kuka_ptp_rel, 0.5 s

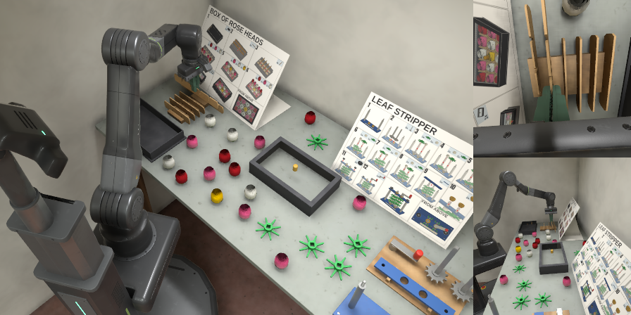R joints -2 43 67 0 70 -58, 643 -42 83, 0 0 -100, -87 49 0, 2. Torso joints 346. Base. Camera -513 -497 1151, 62 16 -77, 25 -97 0

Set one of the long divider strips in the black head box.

PTP_REL {A1 -5.52, A2 -9.72, A3 7.77, A4 0.00, A5 1.96, A6 5.52}
GRIP(0.0)
